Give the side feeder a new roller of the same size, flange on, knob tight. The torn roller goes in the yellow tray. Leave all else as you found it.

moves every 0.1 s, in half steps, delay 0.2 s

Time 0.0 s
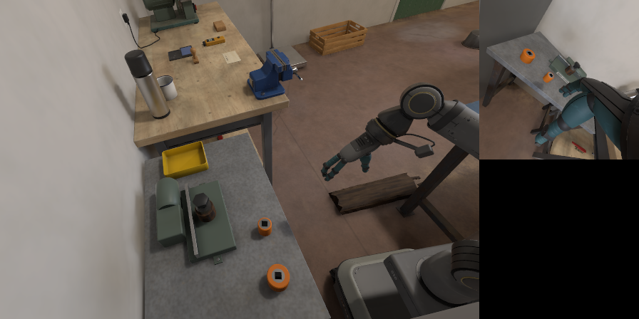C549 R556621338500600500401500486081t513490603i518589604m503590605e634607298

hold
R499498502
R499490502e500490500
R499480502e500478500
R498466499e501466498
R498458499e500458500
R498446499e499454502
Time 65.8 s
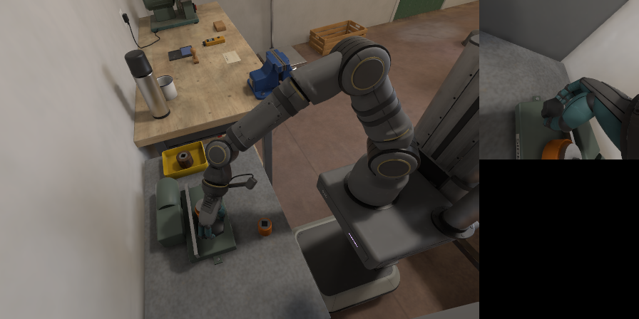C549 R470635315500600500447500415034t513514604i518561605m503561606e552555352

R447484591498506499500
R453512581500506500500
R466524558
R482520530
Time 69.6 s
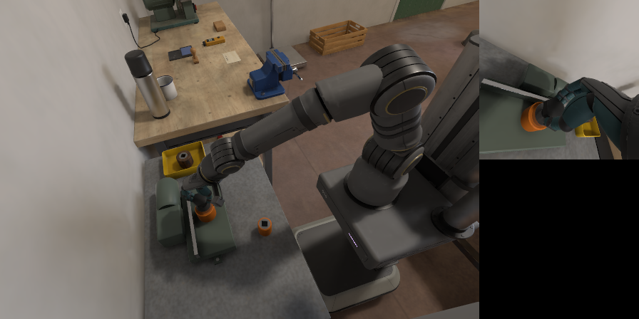C549 R459634334500600500403500524036t513514604i518563605m503563606e556554333

R455500469500490500500t500500499i500503500m500503500
R437500472499486502500t501502500i500504500m500504500
R427500495499484502500t501500500i500509500m500509500
R437500530500484500500t500499500i500508500m500508499
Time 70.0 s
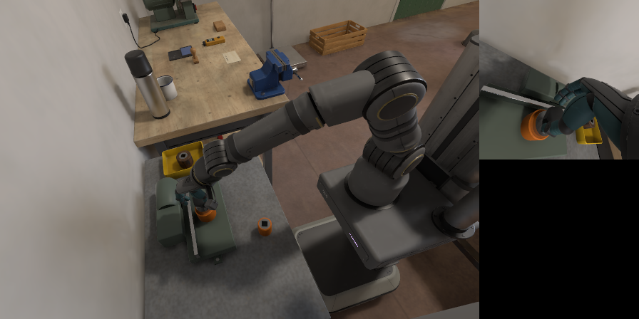C549 R452633330500600500402500520048t513505604i518565605m503566606e551557332

R458500551500484500500
R495500560500484500500t496501500
R529500555499484502500t494500500
R560500531500482500500t494498500
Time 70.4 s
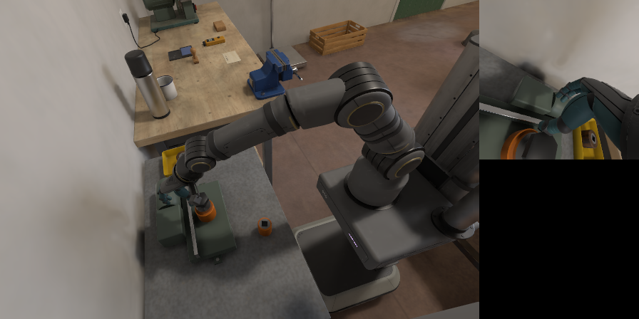C549 R444633337500600500400500509053t516508604i518573605m503574605e544560337

R574502501500482500500t495495500
R563502465500482500500t498493500
R540500442500484500500t501493500
R501500432500484500500t503495500
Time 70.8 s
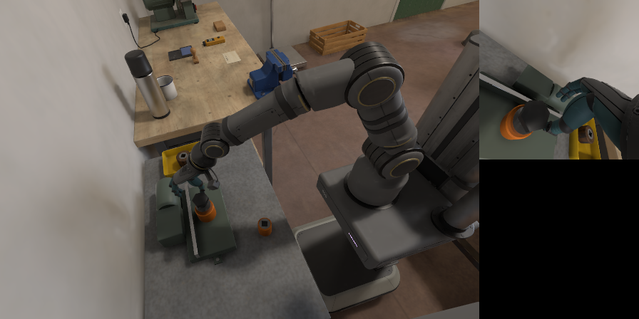C549 R456634337499600500400499499056t508505604i518573605m503574605e552554342

R469500438498486499500t504498500
R441500464498486499500t503501500
R430500492500484500500t502504500
R438500525500484500500t501507501
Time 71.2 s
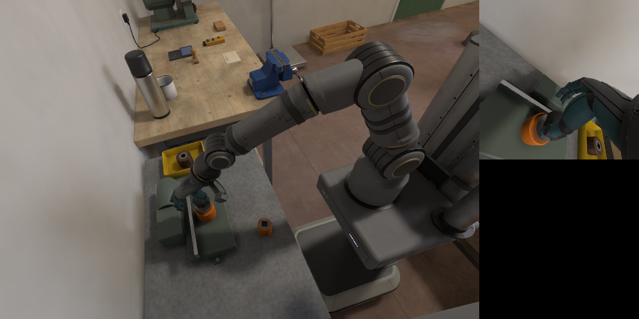C549 R451634327500600500401500489062t513499604i518573605m503574605e550556340

R459500549500484500500t498508500
R496500563500484500500t496506500
R531500559499484502500t495502500
R560500534499484502500t495499500
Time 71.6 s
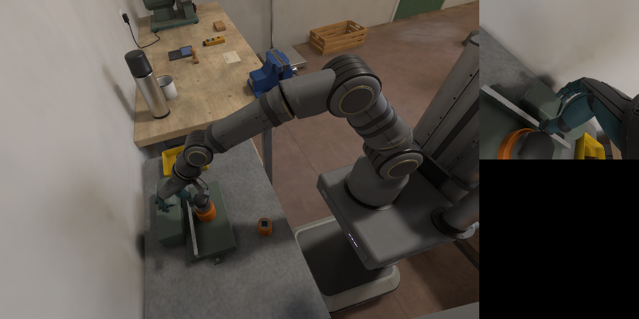C549 R445634334500600500402500480050t515510604i518573605m503574605e543560345

R574502506500484500500t496495500
R565502472500484500500t499492500
R542500446500484500500t503492500
R505500433500484500500t505494500
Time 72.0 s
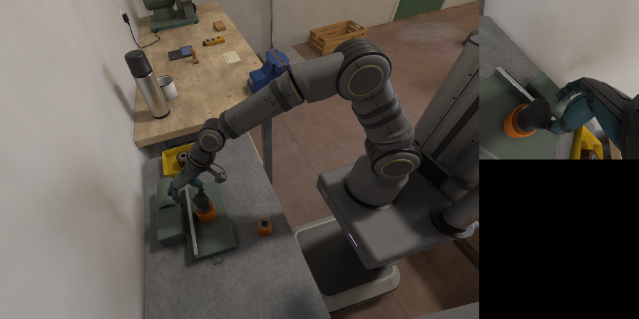C549 R456634335499600500405499470055t507506604i518573605m503574605e551555349

R472500435501484498500t507498500
R445500457501486498500
R432500486500486500500t504504500
R441500522499484502500t500505500
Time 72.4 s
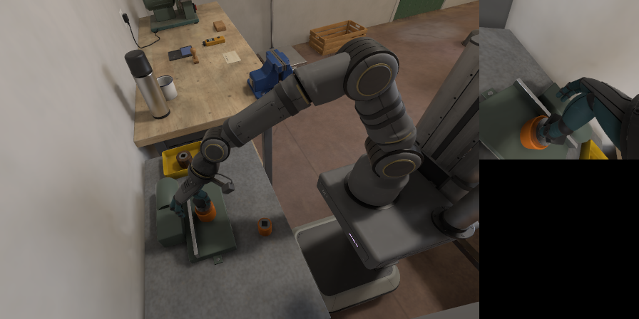C549 R453634325500600500407500462061t514500604i518573605m503574605e547557347

R461500548499484502500
R499502562500484500500t495503501
R531502562500484500500t494500501
R561502540500484500500t494497500
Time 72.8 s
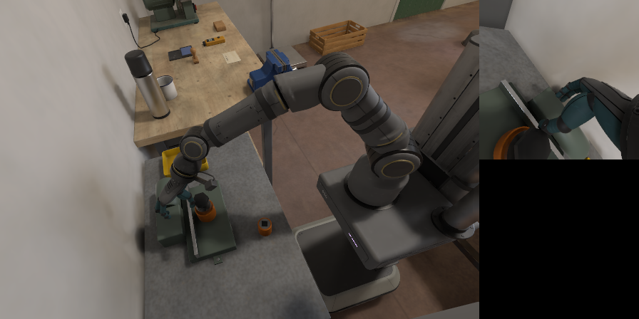C549 R445634330500600500411500454052t517509604i518573605m503574605e541562351

R573502511500484500500t498492500
R566500473500484500500t501492500
R545500446498484499500t503493500
R508500433498484499500t505496500
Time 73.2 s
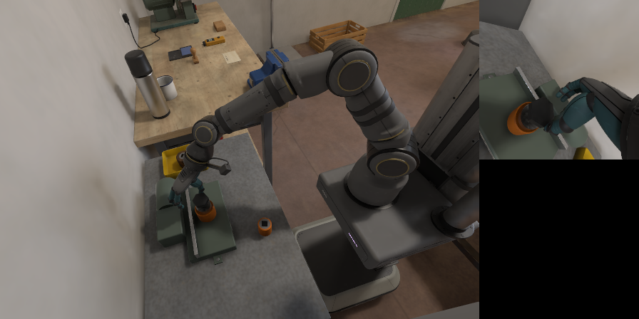C549 R456634334499600500416500445055t508505604i518573605m503574605e548557355

R473500434498486499500t505500500
R446500455500486500500t505503500
R435502483500484500500t502506500
R443502519500484500500t499507500
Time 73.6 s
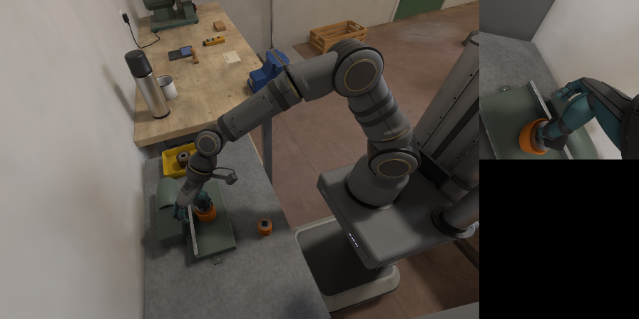C549 R454634322500600500422500438062t515499604i518573605m503574605e545560353

R462502549500484500500t496506500
R497500567500484500500t494503500
R530502566500484500500t494499500
R560502544500484500500t495495500
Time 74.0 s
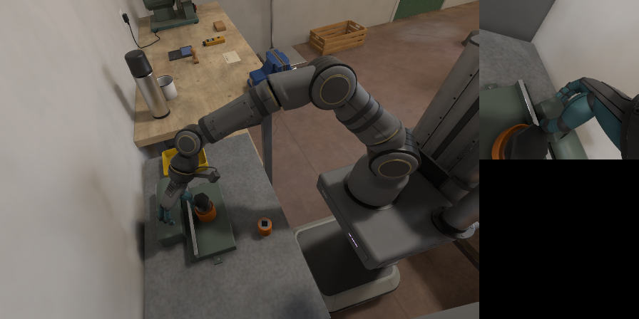C549 R447634327500600500428500430050t515511604i518573605m503574605e538566356

R572496521500486500500t499492500
R562474511500490500500t502492500
R540454511t504495501
R516456509500498500500t504498501
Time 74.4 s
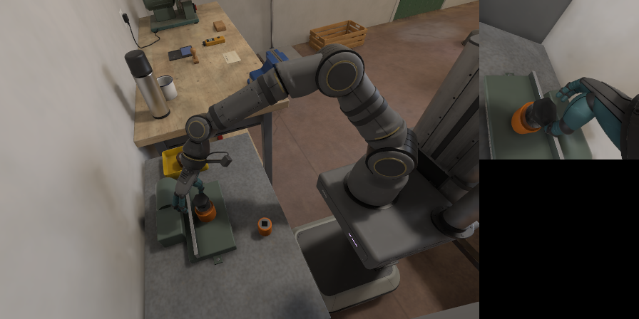C549 R457633333500600500435500424056t509505604i518573605m503574605e546560360

R504474501t502501500
R498492496
R498498496
hold
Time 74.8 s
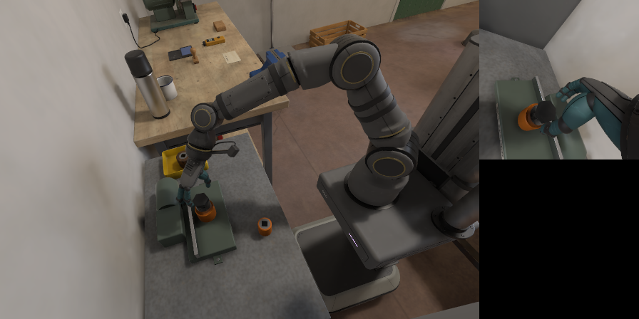C549 R459628334500600500436500424056t512505604i518573605m503574605e549558359

hold
hold
R499508502500508500500t500506500i500496500m500495500
R500516503500514500500
R500526500500522500500t500506500i500495500m500495500
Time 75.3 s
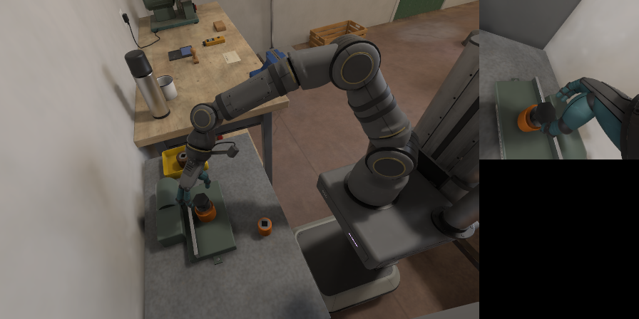C549 R459628334500600500435500424054t512506604i518572605m503573605e549558359

R500530500500524500500t500505500i500495500m500495500
R500528500500524500500t500504500i500495500m500495500
R499522502500520500500t500504500i500495500m500495500
R500512500t500504500i500498500m500495500
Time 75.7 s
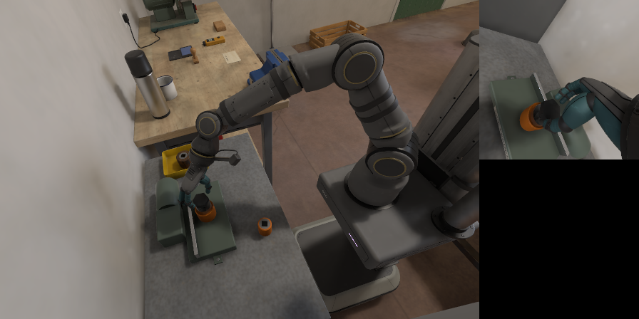C549 R459633334500600500424500435040t513513604i518566606m503566605e550557358

R500506500t500504500i499500500m500501500
Rt501500500i500499500m500499500
Rt501510499i500491499m500496499
Rt502521495i500484497m500491498
Rt502528492i499480495m500489497
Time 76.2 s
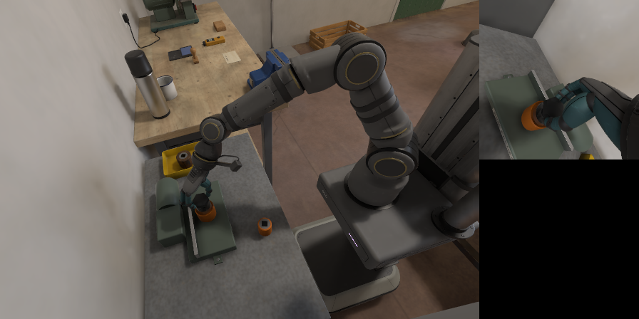C549 R459634334500600500422500438034t513517604i518563605m503564605e550557357

hold
R500500500500506500500t503529491i499479494m501488497
R500502500500532500500
R502502501501560498500
R502502501501580498500
R502502501500586500500
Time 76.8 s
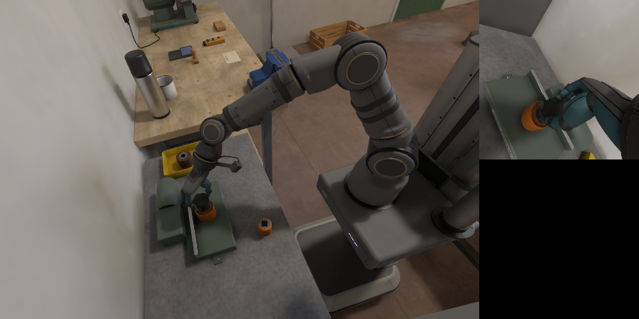C549 R459634334500600500416500446034t512517604i518563605m504563605e552555354

R502502501500586500500
R502502501500584500500
R500502500500582500500
R502502501500580500500
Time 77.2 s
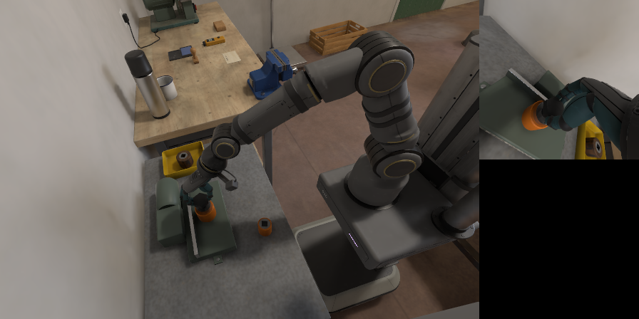C549 R459634334501600500400501494034t512517604i518563605m504564605e555553341

R502500501502580501500
R500500500502574501500
R500500500502552501500
hold
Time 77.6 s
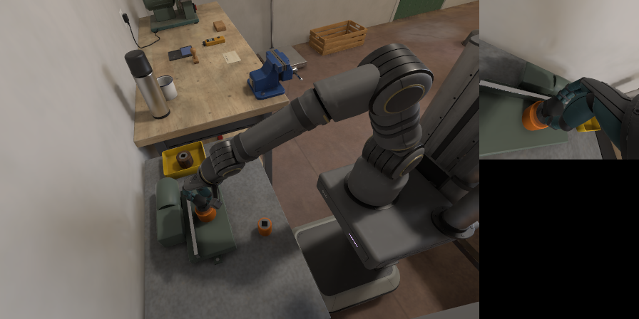C549 R459634334500600499409500542034t513517604i518563605m504564605e555555330

hold
hold
R500500503501522498500
R500500503500542500500
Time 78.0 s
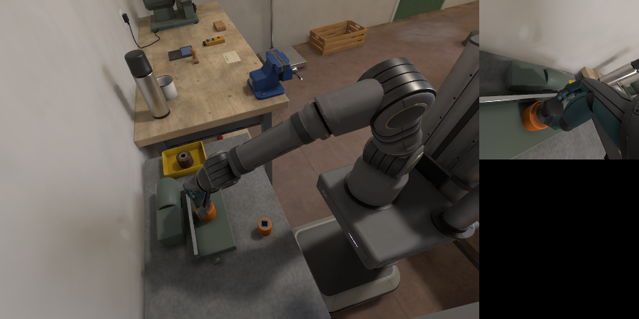C549 R459634334500600500417500556034t512517604i518563605m504564605e554556328

R500500500500556500500
R500500500500558500500
R500500500500560500500
R502500501500560500500
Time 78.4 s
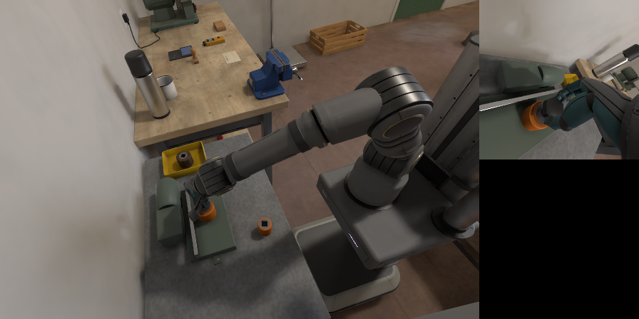C549 R459634334500600500433500574034t512517604i518563605m504564605e551560323

R502500501500560500500
R502500501500556500500
R503500503500540500500t508529490i499481495m499487496
hold
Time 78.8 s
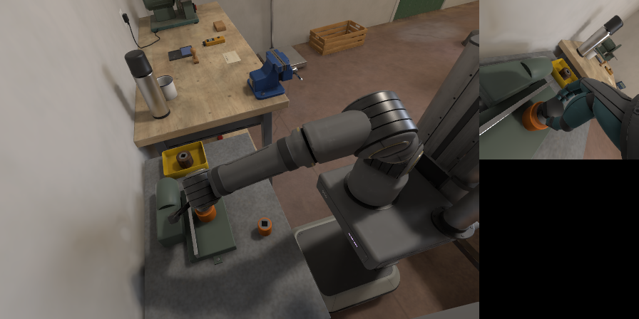C549 R459634334500600500464500593034t509517604i519562605m505564606e545566318

hold
hold
R502498501500500500500t510529490
hold
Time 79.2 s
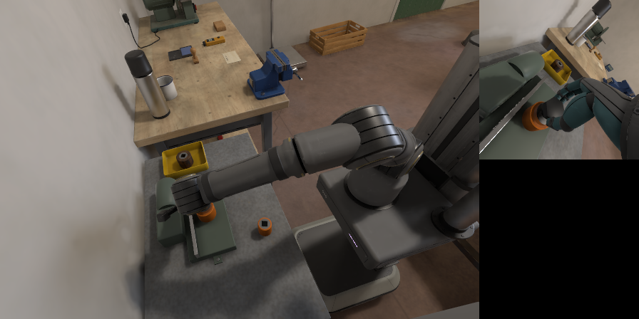C549 R459634334499600500476500597034t509517604i520562605m504564605e544568317

hold
hold
R502498501500500500500
Rt510530490
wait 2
Rt511528490i498482495
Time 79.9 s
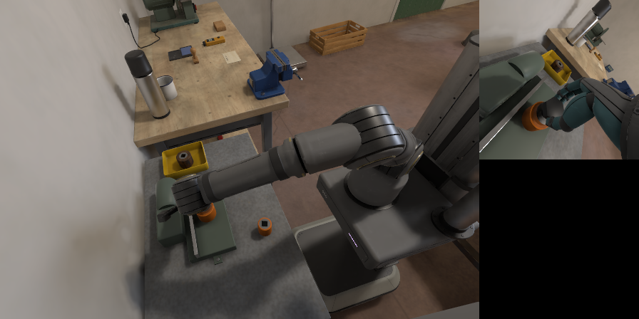C549 R459634334499600500475500597034t510516604i519562605m504564605e544568317

R502500501t505514497i498491498m499494498
R502500501498502499500t499500500i500501500m500500501
Rt500499500m500501500
Rt500499500i500501500m500502500
Rt501499500i500502500
Rt500497500i500503500m500503500
Rt502490500i499509500m500508500
Rt502487500i499513500m499513500
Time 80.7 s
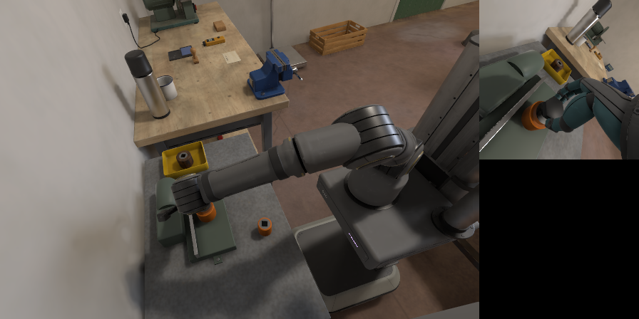C549 R459634334500600500476500597040t510514604i520565605m504567606e544568317

Rt502486500i499513500m499513500
R499496502t501491500m499507500
R499478502500496500500t501496500i499503500
R500456503500492500500
